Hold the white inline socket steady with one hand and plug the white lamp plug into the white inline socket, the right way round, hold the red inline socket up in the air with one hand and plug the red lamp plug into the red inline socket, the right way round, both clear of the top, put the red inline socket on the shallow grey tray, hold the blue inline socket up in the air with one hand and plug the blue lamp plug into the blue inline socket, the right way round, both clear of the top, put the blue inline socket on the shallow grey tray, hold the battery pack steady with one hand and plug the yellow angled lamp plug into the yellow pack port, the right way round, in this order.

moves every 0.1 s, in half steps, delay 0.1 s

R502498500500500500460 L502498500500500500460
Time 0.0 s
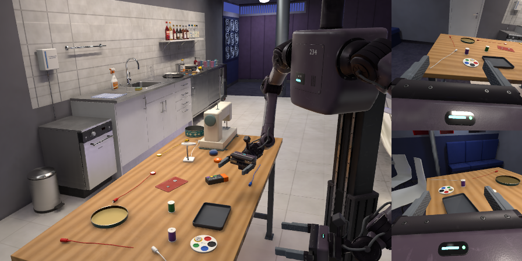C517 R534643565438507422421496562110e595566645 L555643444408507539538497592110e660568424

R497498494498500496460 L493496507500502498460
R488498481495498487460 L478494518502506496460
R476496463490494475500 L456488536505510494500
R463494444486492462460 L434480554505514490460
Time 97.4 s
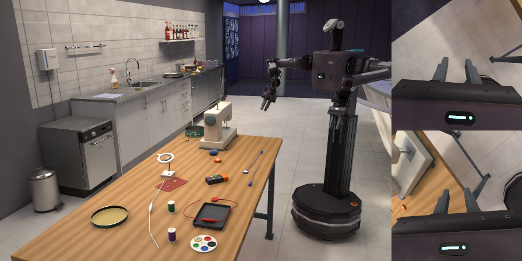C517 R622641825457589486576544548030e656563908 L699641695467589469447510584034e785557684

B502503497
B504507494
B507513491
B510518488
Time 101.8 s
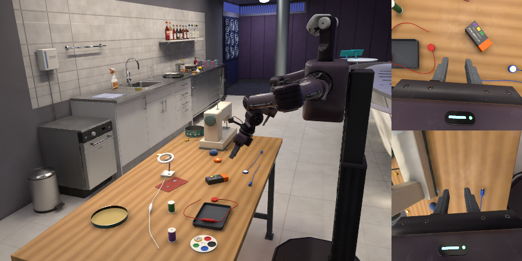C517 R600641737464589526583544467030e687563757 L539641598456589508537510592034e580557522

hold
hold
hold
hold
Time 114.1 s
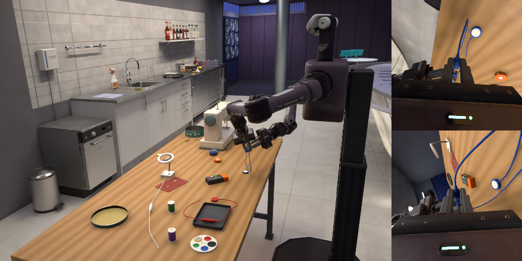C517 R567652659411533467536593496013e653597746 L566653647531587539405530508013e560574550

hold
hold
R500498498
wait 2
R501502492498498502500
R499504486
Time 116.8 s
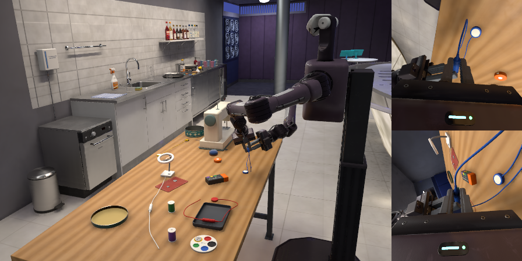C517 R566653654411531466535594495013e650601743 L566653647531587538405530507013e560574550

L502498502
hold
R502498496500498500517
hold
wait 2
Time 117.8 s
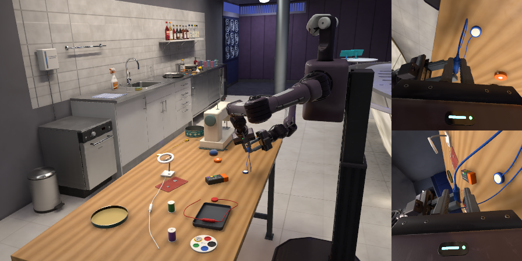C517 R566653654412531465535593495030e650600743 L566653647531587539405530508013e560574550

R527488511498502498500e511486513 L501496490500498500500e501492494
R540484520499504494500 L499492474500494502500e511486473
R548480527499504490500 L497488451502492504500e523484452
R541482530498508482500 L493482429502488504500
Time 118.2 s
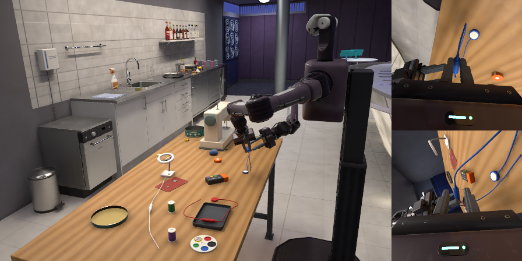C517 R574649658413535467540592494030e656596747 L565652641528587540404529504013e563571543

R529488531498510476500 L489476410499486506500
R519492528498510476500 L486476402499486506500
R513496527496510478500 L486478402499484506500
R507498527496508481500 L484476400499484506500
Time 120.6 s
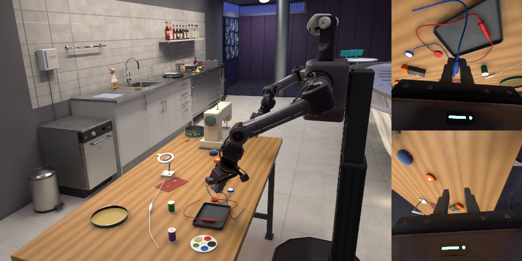C517 R580649696458587475584527454030e666567758 L517662542475591533423502437013e599558511

R503498526493506487500 L492592503498494504500
R504498520497504492500 L498572504
R503498514498502496500 L502548504
L504530504
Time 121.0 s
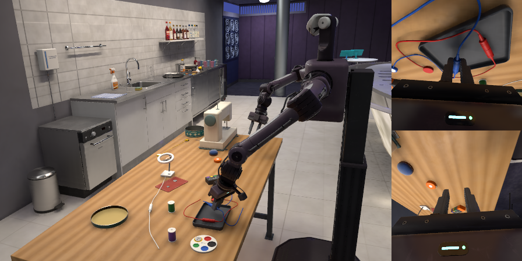C517 R580648700463589473585520450030e666566758 L515678543473591531424500435013e591563515

L506522503
L504514502
L502508502
hold
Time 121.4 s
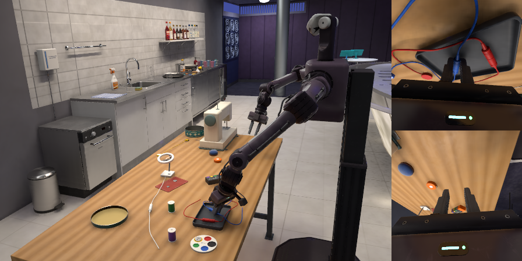C517 R580648701463589473584520450030e666566758 L515682543472591531424500435013e589565516

R504500502
hold
hold
hold
hold
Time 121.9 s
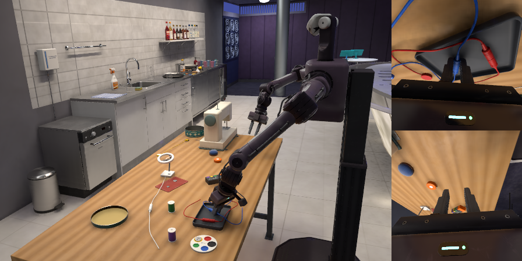C517 R580648701463589473584520450030e666566758 L515682543472591531424500435013e589565516

hold
R504498502 L502498502
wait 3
L502498502500500500517
hold
hold
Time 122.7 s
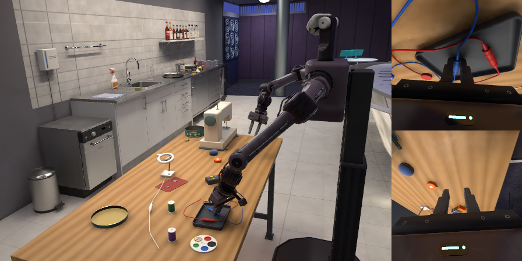C517 R580648701463589473584520450030e667566758 L515682543473591531424500435013e589565516

hold
hold
hold
L506486499
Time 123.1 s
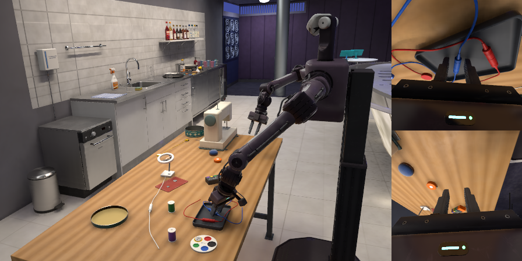C517 R580648701463589473584520450030e667566759 L515682543473591531424500435030e589565516

L513468495500502500500
L518446498496510502500
L527424509490522503500
L531416529486534503500e540480482
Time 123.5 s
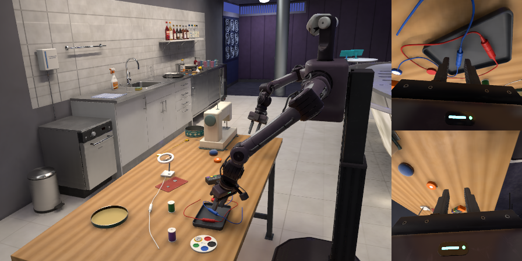C517 R580648701463589473585520450030e667566758 L519671543474592530419496441030e596560512

L531424553481542504500e525492488
L527436573479546506500e508498497
L523442587479546508500e492500501
L524450597481544508500e481504506
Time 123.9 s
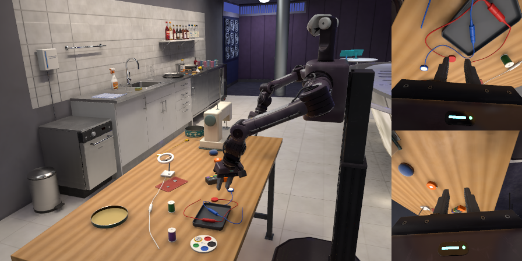C517 R580648701463589473584520450030e667567759 L525656558479595524405485473030e600558510

L526452601485542511500e473508511
L524454603487538511500
L524456605487536511500
L522460607489536511500
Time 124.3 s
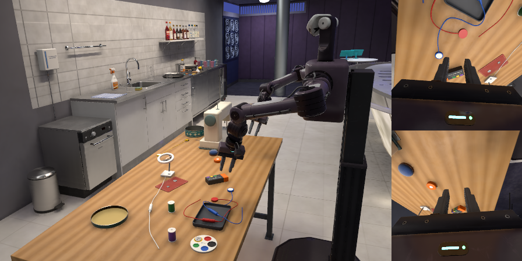C517 R580648701463589473584520450030e667567759 L530646581477595520403476504030e593560513

L522462607491534511500
L522462607491534513500
L520462606493534513500e426502553
L522462607493534513500
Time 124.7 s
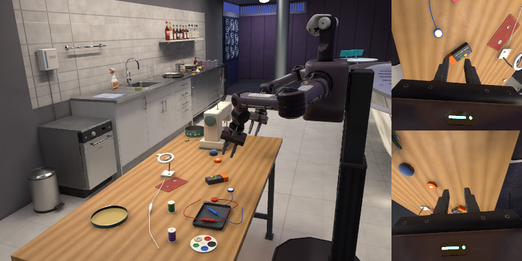C517 R580648701463589473584520450030e667567759 L535638605473594520411468532030e579562523

L520462606492534515500
L522464607494536516500
L522462607496538516500
L522460607498534516500e443470585
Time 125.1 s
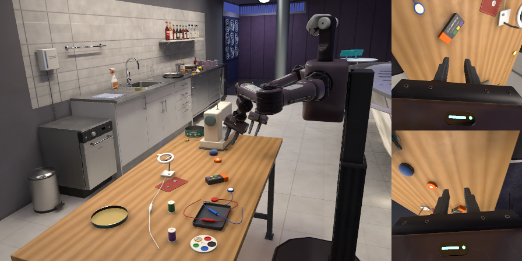C517 R580648701463589473584520450030e667567759 L539630629468592524428460557030e564562539

L520458604499530514500e451446590
L518464586499522510500e464450583
L516474560499512506500e478464562
L511484533e490472535
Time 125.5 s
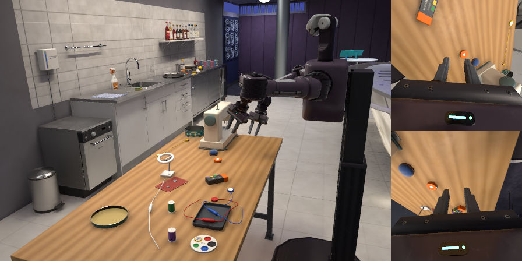C517 R580648702463589473584520450030e667566759 L543622648465589528442456568030e556551556

Re494498499
hold
L500498496
hold
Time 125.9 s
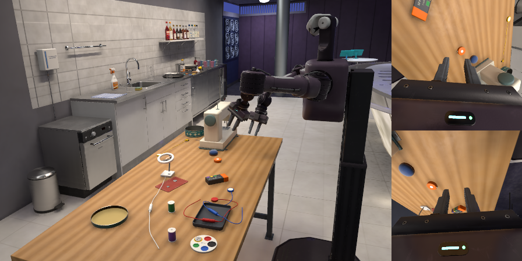C517 R580648701463589473585520450030e667566759 L543622650465589529442455568030e556549558

hold
hold
L500500496
hold
hold
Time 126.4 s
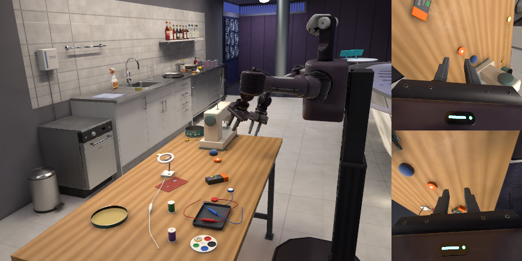C517 R580648701463589473584520450030e667566759 L543622649465589529442455568030e556549558

hold
hold
B500498500
B499494501
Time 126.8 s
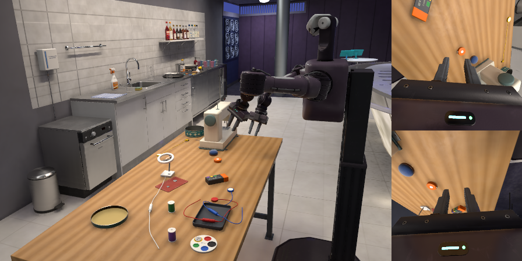C517 R580648701463589473584520450030e667566759 L543622649465589529442455568030e556549558

B499490501
B499485502
B498481502
B497478503
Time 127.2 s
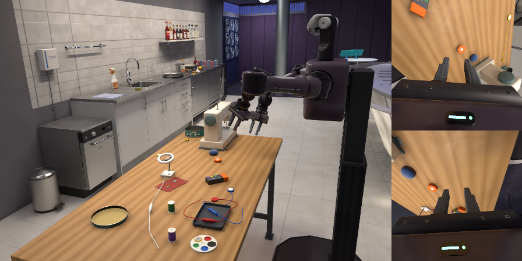C517 R583648706464589473585520451030e669566764 L546622654465589529441455568030e559549563

B497474503
B497470503
B497466504
B496463504
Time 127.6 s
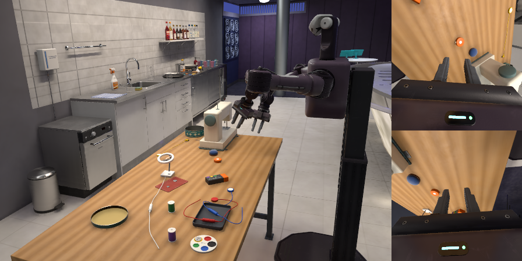C517 R589648717464589472585520452030e674566776 L552622664465589528441455567030e566549573

R502500502 B496460504
B496456505
L504498500 B495453506
B495450506
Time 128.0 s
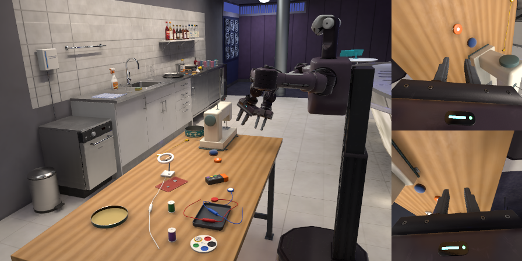C517 R597648733464589472586520453030e681566793 L561622680464589528440455566030e577549589

B495448506
B495446506
B494443506
B494441507
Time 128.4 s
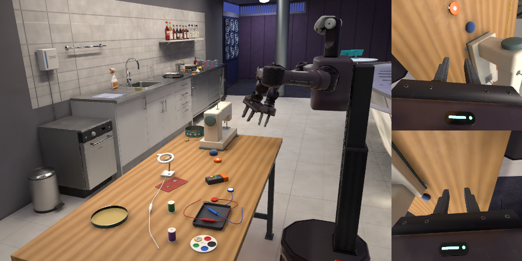C517 R606648753465589471587520455030e690566815 L572622699464589527439455565030e589549609

B494439507
B494438507
B494436507
B493436507
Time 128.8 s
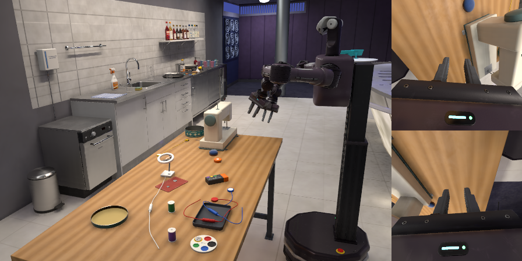C517 R617648776465589470588520457030e699566840 L584622722463589526437455564030e603549632

B493435508
B494434508
B494434508
B493434507
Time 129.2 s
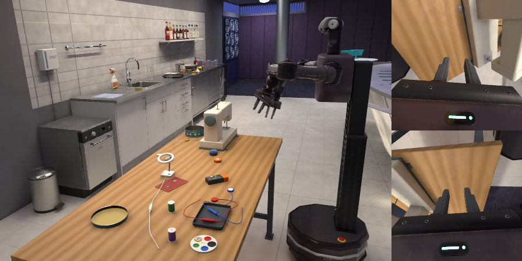C517 R628648801466589469589520459030e708566867 L596622746462589525436455562030e618549656

B493434507
B494435507
B494436508
B494437508
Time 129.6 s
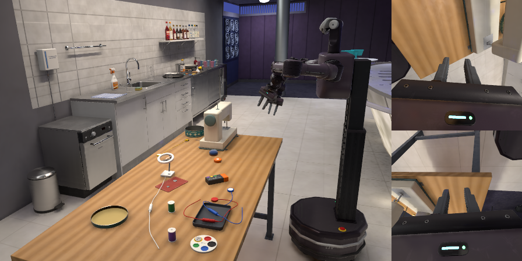C517 R638648826467589468590520461030e717566893 L607622770462589524434455561030e631549681

B494438507
B494440506
B494441507
B494443507
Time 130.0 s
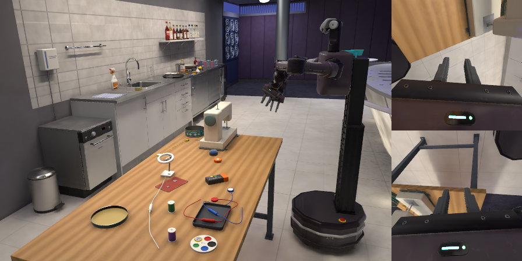C517 R647649850468589468591520463030e724566918 L617622793461589523433455559030e643549704

B494446506
B495449506
B495451506
B495454505
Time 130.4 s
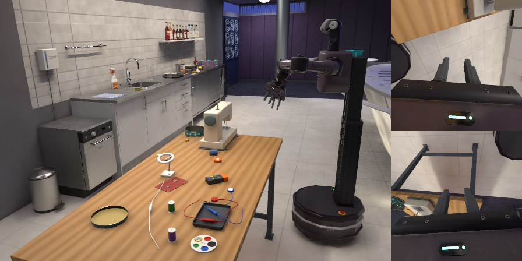C517 R654648870468589467591520464030e730566940 L626622813461589523432455558030e653549724

B496457505
B496460505
B496463504
B497467503
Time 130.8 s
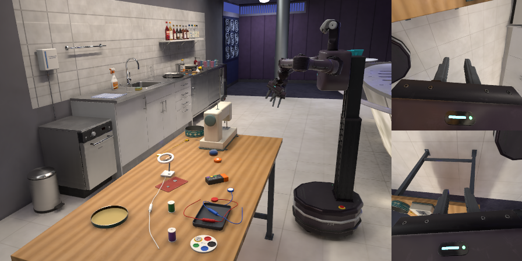C517 R660649886469589467592520466030e735566957 L632622828461589522431455557030e661549740

B497471503
B497475503
B498478503
B499482502
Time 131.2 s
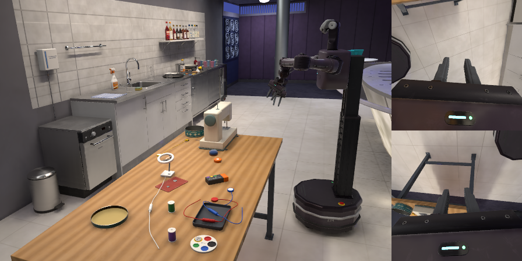C517 R663648896469589466592520467030e737566968 L636622838460589522430455556030e665549750

B499487502
B499491501
B499495500
hold
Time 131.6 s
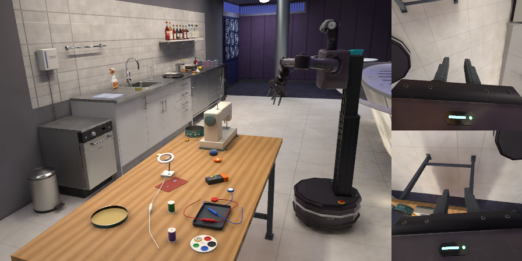C517 R664649900469589466592520467030e738566972 L637622842460589522430455556030e667549754

hold
hold
hold
hold
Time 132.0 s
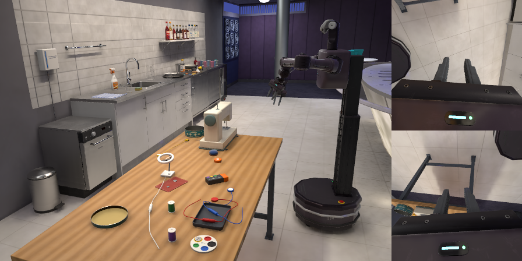C517 R664648899469589466592520467030e739566972 L637622841460589522430455556030e667549754

hold
B501499501
B504498502
B507496503
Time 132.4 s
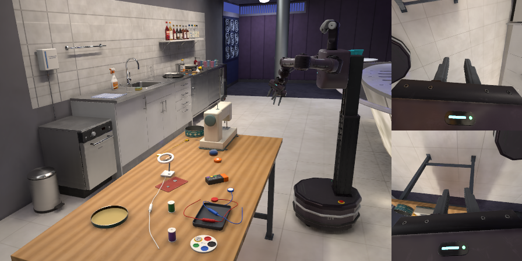C517 R664648900469589466592520467030e738566972 L637621842460589522430455556030e667549754

B510494505
B513492507
B517490509
B520489510
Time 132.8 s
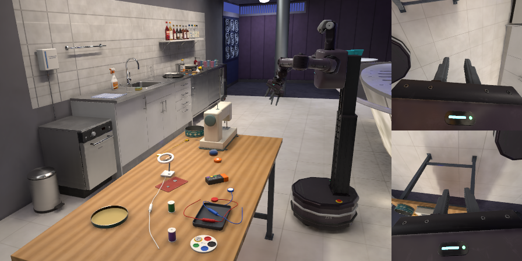C517 R657648902470589466593520469030e730566976 L632622844460589521429455554030e664549757

B522488511
B525486513
B528484515
B530482516
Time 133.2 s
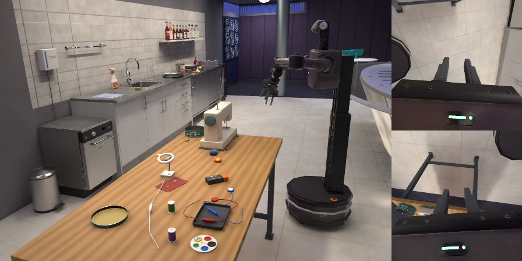C517 R646648906471589464594520473030e715566983 L622622847459589519427455551030e658549761

B533481517
B536480518
B538479519
B540478521
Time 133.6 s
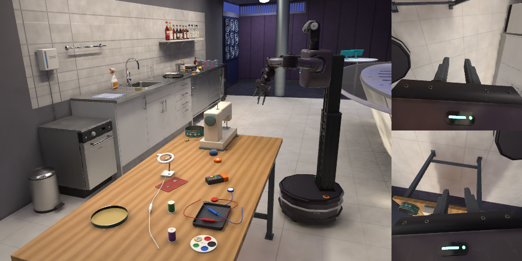C517 R628648912473589463596520478030e693566993 L609622851458589517424455547030e649549768

B542476522
B544475523
B546474524
B547474524
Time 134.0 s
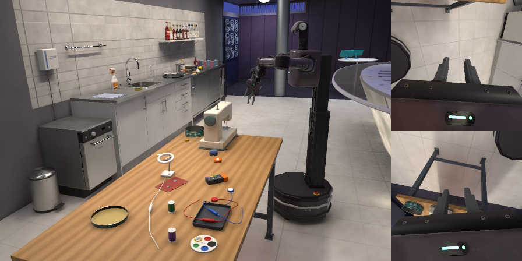C517 R607648917476589461597520485030e666566999 L591622855457589514421455542030e637549775

B549473525
B550472526
B552471527
B552471527
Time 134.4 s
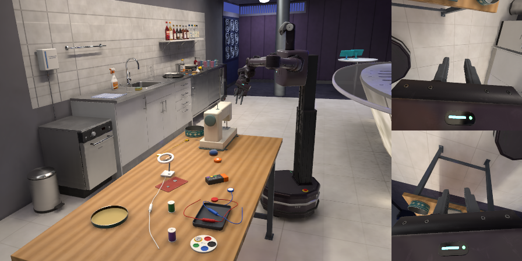C517 R582648921479589459598520493030e633566999 L571622858456589510418455535030e623549782

B553471527
B554470527
B555470528
B555470528
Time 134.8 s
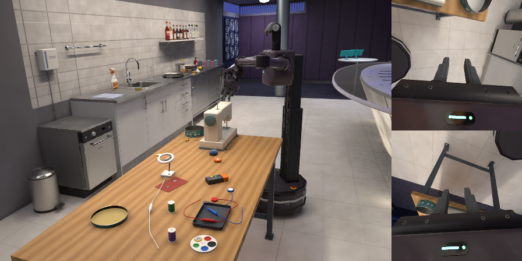C517 R554648923483589458598520501030e598566999 L549622860455589506415455528030e608549788

B554470528
B554469528
B554470528
B554471528
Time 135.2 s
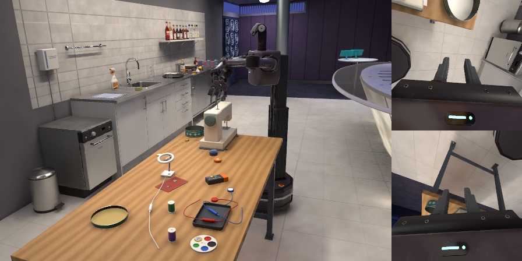C517 R527648923487589456598520510030e562566999 L527622859455589502413455520030e592549793

B553471527
B552471527
B551471526
B550472526
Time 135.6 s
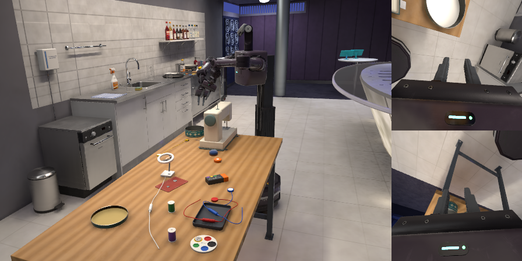C517 R500649920490589455596520518030e527566999 L506622857455589499411455513030e576549796

B548473525
B546474524
B545475523
B543476522
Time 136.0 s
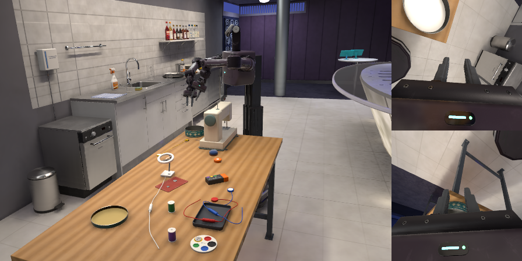C517 R477648916494589455595520526030e496566999 L487622853455589495411455506030e562549798

B541477521
B539478520
B537479519
B534481518
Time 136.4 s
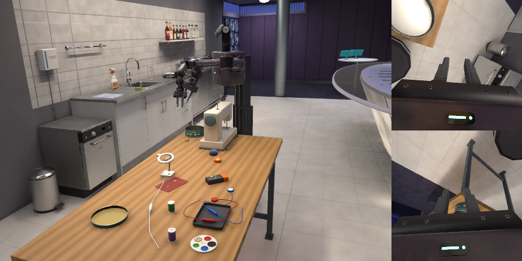C517 R457649911497589454593520532030e470566999 L472622849456589492410455500030e550549799

B532482517
B529483515
B526485514
B524487512
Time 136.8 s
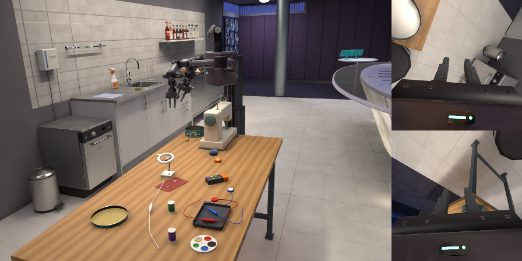C517 R443649907499589454591520536030e451566999 L461622845456589490411455496030e541549799

B521488511
B518489509
B515491508
B512493506
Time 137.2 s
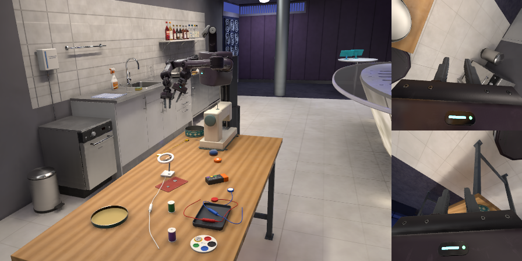C517 R434649904500589454590520539030e439566999 L453622843456589489411455493030e535549799

B508495504
B505497503
hold
hold
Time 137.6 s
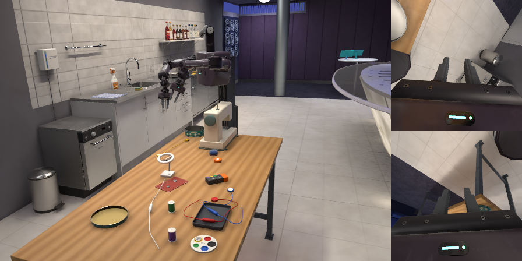C517 R431648903501589454590520540030e435566999 L451622842456589488411455492030e533549799

hold
hold
hold
L501512490501502494497
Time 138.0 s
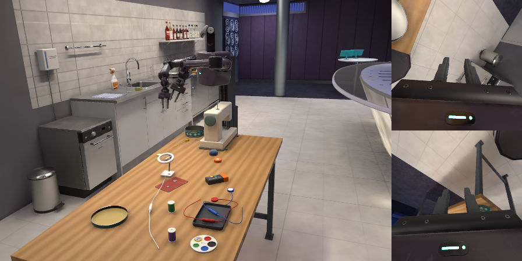C517 R431648903501589454590520540030e435566999 L452622842456589488411455492030e533549799

L502526476499506488500
L502546460500512482500
L503560448500516476500
L508568440503518474500
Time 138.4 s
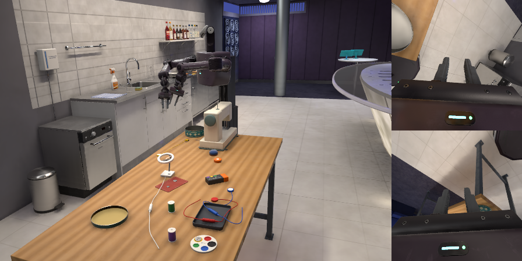C517 R431648903501589454590520540030e435566999 L451631834469595491405469500027e533552799

L514568439505518474500
L518566439504518476500
L522564440506518480500e490514503
L526562438508518483500
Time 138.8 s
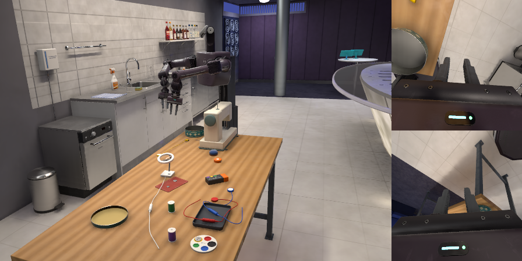C517 R431648903501589454590520540030e435566999 L454647820486599499402486513027e532556799

L531562435508520483500
L533560435508520485500
L537558433507520489500
L541556432507520491500
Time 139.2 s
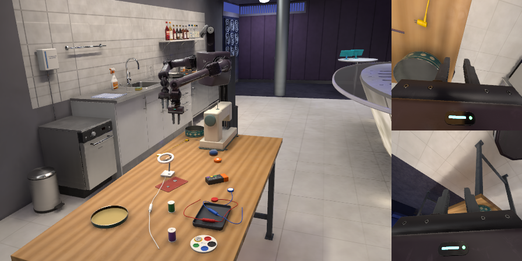C517 R431649903501589454590520540030e435566999 L461661805498600506404497528027e530561799

L545552432509520491500
L547548432509520495500
L547542434506520497500
L539532448504516496500
